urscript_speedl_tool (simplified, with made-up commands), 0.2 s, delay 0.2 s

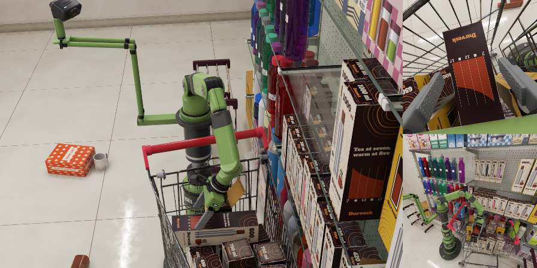R -61 1218 1277, -49 87 -3, -6 0 100, 92. Camera 1523, -2 57 82, 100 4 0

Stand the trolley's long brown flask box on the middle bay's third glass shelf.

speedl(in_tool([-0.038, -0.001, 0.071, -0.01, 0.00, -0.01]), a=5)
rq_move(30)
